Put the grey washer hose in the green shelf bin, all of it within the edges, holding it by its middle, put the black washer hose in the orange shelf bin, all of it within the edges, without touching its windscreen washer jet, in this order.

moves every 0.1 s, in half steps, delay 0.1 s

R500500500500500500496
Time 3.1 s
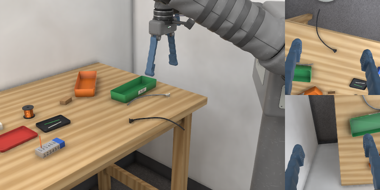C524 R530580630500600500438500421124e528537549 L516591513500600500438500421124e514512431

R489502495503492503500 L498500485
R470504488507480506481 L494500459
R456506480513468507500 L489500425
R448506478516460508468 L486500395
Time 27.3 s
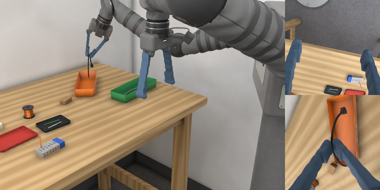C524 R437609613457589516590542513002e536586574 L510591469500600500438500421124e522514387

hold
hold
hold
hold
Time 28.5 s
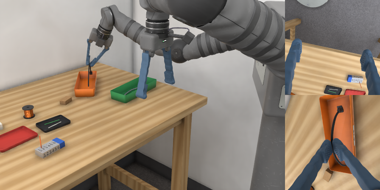C524 R437622613457589516590542512002e537591572 L510591469500600500438500421124e522514387

R485586502
R477572502
R467556500
R464546497
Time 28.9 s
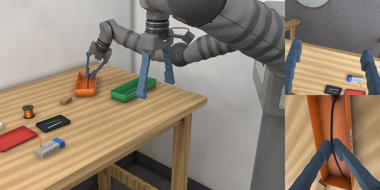C524 R434636614457589516590542512002e538594570 L510591469500600500438500421124e522514387

R466538497
R470530496
R480522497
R486518496
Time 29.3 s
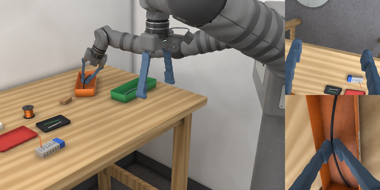C524 R429642613457589516590542512002e535586571 L510591469500600500438500421124e522514387

hold
R496506499
hold
hold
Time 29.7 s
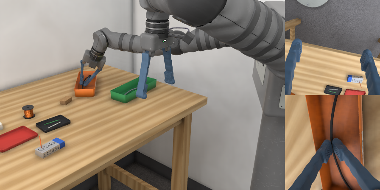C524 R428644613457589516590542512002e534583572 L510591469500600500438500421124e522514387

hold
hold
R500500500500500500512
hold
hold
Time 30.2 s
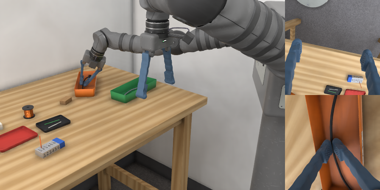C524 R428644613457589516590542512002e534582572 L510591469500600500438500421124e522514387

hold
hold
hold
R502494499e499506489
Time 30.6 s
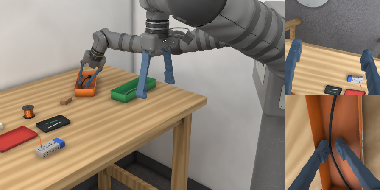C524 R428644613456589516590542512014e534582572 L510591469500600500438500421124e522514387

R511476497
R523452492500500500505
R538426489
R546406483500500500528
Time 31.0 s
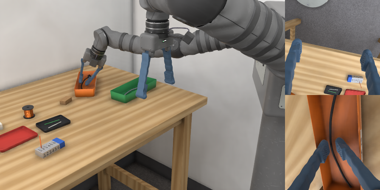C524 R429641612456589516590542512014e534587569 L510591469500600500438500421124e522514387

R551394480
R553390479501500498530
R551394478
R547402479e505504512
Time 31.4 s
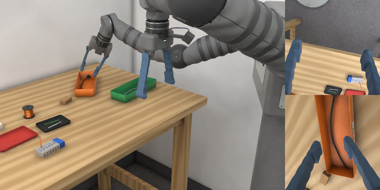C524 R438623609456588516590542513060e537596564 L510591469500600500438500421124e522514387

R539416483
R530436487
R519460492
R509480496498500499500
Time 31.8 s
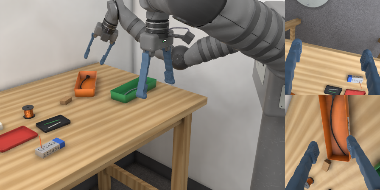C524 R444610607456588517590542513060e537596566 L510591469500600500438500421124e522514387

hold
hold
hold
hold
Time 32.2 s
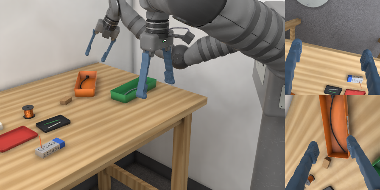C524 R445608606456589516590542512060e537596567 L510591469500600500438500421124e522514387

hold
hold
hold
hold
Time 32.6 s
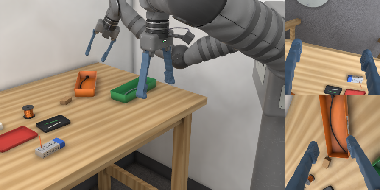C524 R445608606456589516590542512060e537596567 L510591469500600500438500421124e522514387

hold
hold
hold
hold
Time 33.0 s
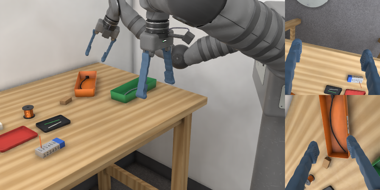C524 R445608606456589516590542512060e537596567 L510591469500600500438500421124e522514387

hold
hold
hold
hold
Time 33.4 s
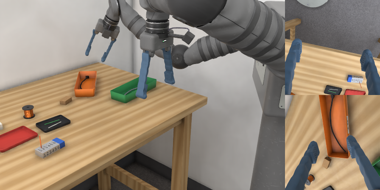C524 R445608606456589516590542512060e537596567 L510591469500600500438500421124e522514387

done
